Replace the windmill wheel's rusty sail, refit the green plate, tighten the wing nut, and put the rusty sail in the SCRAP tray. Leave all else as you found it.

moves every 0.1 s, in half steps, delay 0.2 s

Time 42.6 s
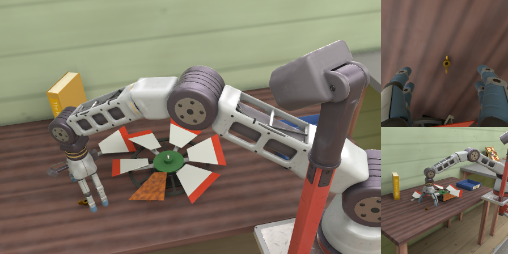C539 R415709433500600500440500580126t518426646i518574647m482574647r482426647e499609410

R527426514506464509500t500510500i500490500m500491500r500510500
R546426522508444513500t500510500i500489500m500490500r500511500
R558438529511430515500t500508500i500489500m500489500r500511500
R563458532515424513500t500506500i500489500m500489500r500510500
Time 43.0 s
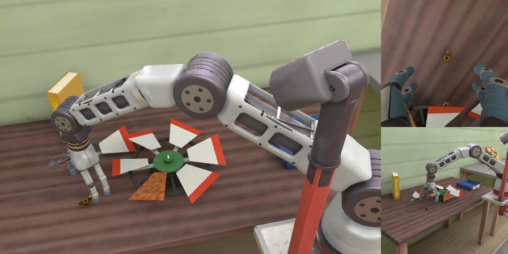C539 R420696436495600502425495566110t518437647i518563647m482564647r482437647e508593409

R570478537518424510500t500505500i500489500m500489500r500511500
R574490540521424508500t500506500i500489499m500489500r500511500
R576498541524424507500t500507500i500489495m500489496r500511496
R577500540527426504500t500508500i500489490m500489491r500511491
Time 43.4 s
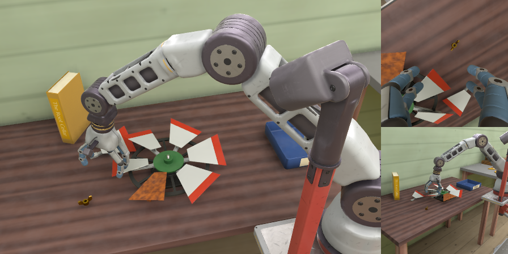C539 R434688443482598507403481515089t518445647i518550647m482550647r482450647e523577410

R581500542529426503500t500508499i500489487m500489488r500510488
R582502543532428503500t500509495i500490488m500490487r500510487
R581504542532436500500t500509492i500490493m500491492r500510492
R573510539531442497500t500509489i500496497m500497496r500504496
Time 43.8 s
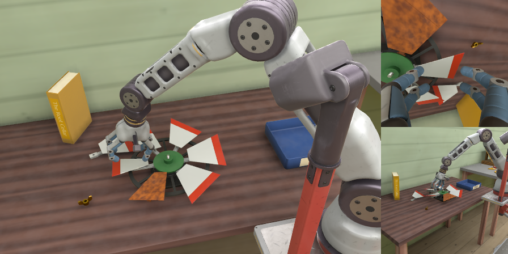C539 R451688453471595514412480457063t518455646i518534635m482535637r482465637e536568412

R562520534526454494500t500509489i500497500m500497499r500503499
R551530528520464492500t500510492i500498500m500497500r500503500
R537532521513474492500t500507497m500498499r500502499
R527528514507484493500t500502503i500489496m500489496r500511496
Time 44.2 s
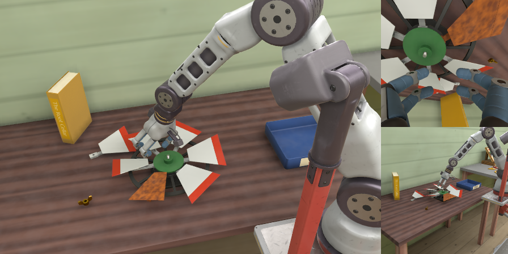C539 R466691461466592521436494423044t518468633i518528631m482529631r482471631e542565414

R514518508504492498500t500494503i500499500m500499500r500501500
Rt500498498
Rt500502497
Rt500504497
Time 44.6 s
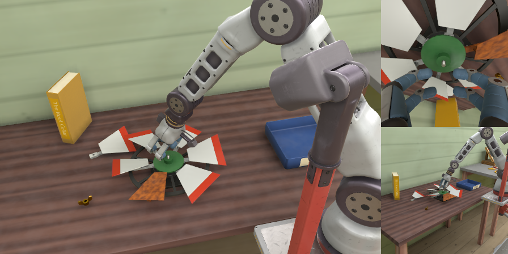C539 R471696463467592521445500416038t518469634i518522630m482523630r482477630e542566417

Rt500502499
R500504500t500503500
R500520500t500502500
R500536500500500497500
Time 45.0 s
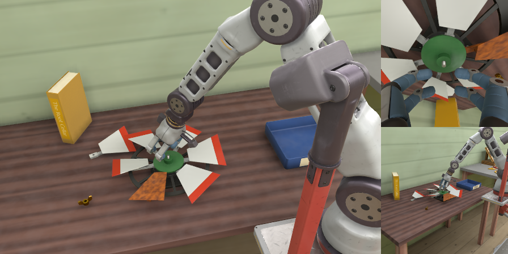C539 R470696463467592522445500416038t518472631i518526631m482526631r482474631e542566417

R500538500
R500528500
R500516500
hold
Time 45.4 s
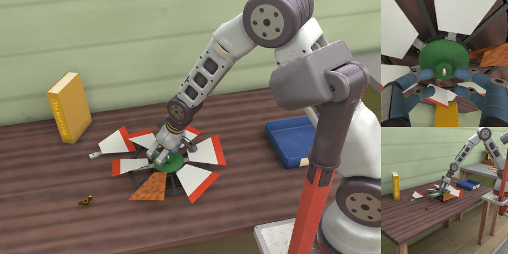C539 R471703463468592521445500416036t518474631i518526631m482526631r482474631e538569419

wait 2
Rt500503500i500496500m500496500r500504500
Rt500505500i500495500m500495500r500505500
Ri500495500m500495500r500505500
Rt500503500i500495500m500495500r500505500
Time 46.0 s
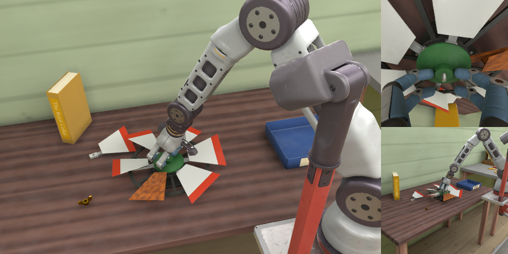C539 R471704463468592521445500416033t518475631i518524631m482525631r482476631e537570419

Rt500498500i500500499m500495500r500505500
Rm500495500r500505500
Rm500495500r500505500
Rm500495500r500505500
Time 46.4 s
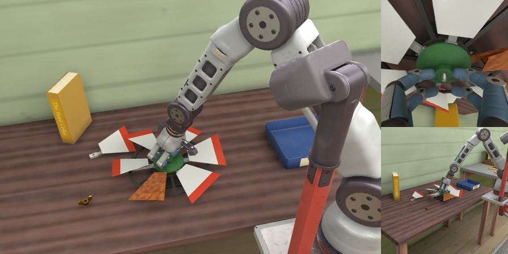C539 R471704463468592521445500416029t518477631i518522631m482519631r482482631e537570419

Rm500495500r500505500
Ri500500501m500495500r500505500
Rm500495500r500505500
Rm500495500r500505500
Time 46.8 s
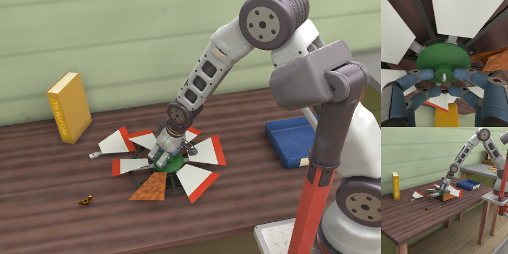C539 R471704463468592521445500416030t518476631i518522630m482513631r482488631e537570419

Rm500495500r500505500
Rm500495500r500505500
Rt500509498i500492497m500494497r500506497
Rt500506499i500498499m500498499r500502499
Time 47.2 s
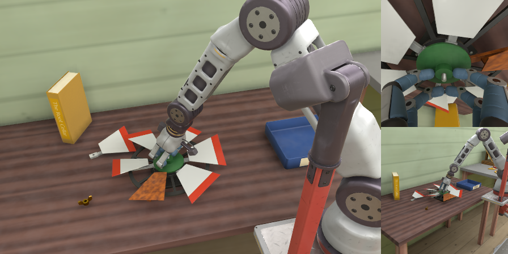C539 R471704463468592521445500416031t518476631i518522631m482507631r482493631e537570419

hold
Rt500506498i500492497m500492496r500508496
R500500500t500510495i500485493m500486491r500514491
Rt500513493i500481490m500483488r500517488
R500498500t500512494i500482491
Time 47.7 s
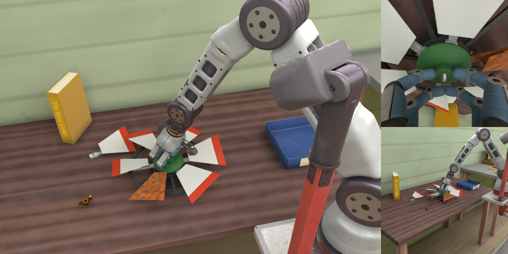C539 R471704463468592521445500416026t518480631i518521631m482506631r482494631e537570419

R500496500t500513494i500482491m500482488r500518488
R500488500
R500478500
R500470500
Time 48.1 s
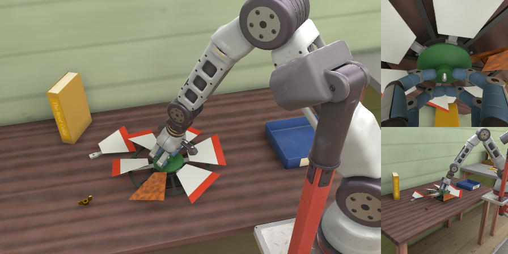C539 R471704463468592521445500416024t518480631i518520630m482506631r482495631e538569419

R500468500
R500470500
R499470502
R500476500
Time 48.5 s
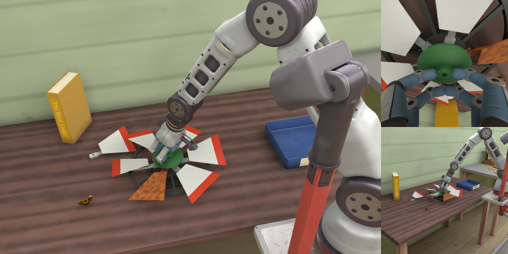C539 R471698463468592521445500416024t518481631i518521630m482506631r482495631e541566417

R500488500
hold
hold
hold
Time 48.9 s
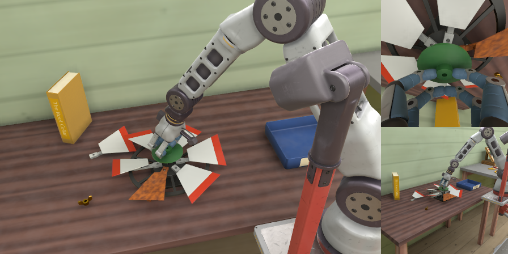C539 R471694464468592521445500416024t518481631i518521630m482506631r482495631e543565416

hold
R489490485500498503500
R475480470502494504500
R461478455502488504500
R450484446502486504500
R442490433502484504500
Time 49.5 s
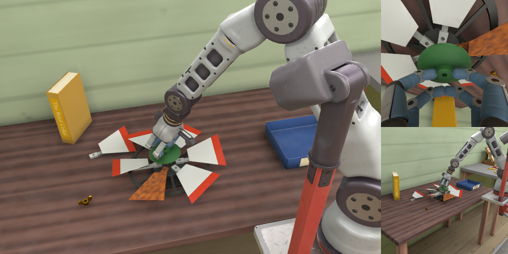C539 R467691459465591521448500415024t518481631i518521630m482506631r482495631e543564412

R437496426500482503500
R434498424500480503500
R432500423500480503500
R432500423500482503500
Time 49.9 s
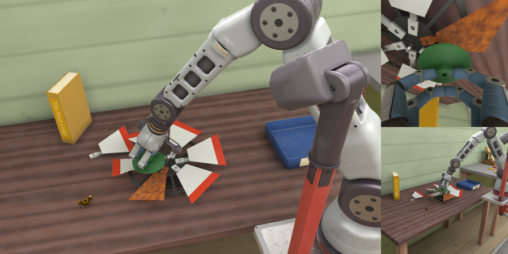C539 R454689444461590518459500409024t518481631i518521631m482506631r482495631e538565406

R432500423500484503500
R434502424501484506500
R434508427501484506500
R439530433500484500500
